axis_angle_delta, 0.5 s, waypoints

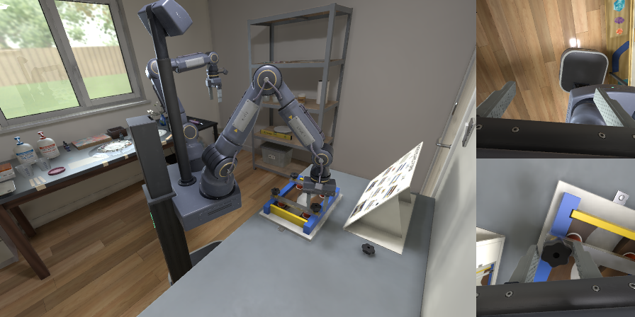R 334 -458 98, 0 0 -100, -67 74 0, 48. L 311 319 414, 0 0 -100, 0 -100 0, 110. Base. Camera -238 -885 653, 44 78 -44, 85 -52 -6

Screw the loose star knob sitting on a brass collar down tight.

right position: 0.0 0.0 0.0; rotation: 0.00 -0.01 1.00 63.4
left position: 0.0 0.0 0.0; rotation: 0.59 -0.81 0.01 0.1
base: 0.0 0.0 0.0
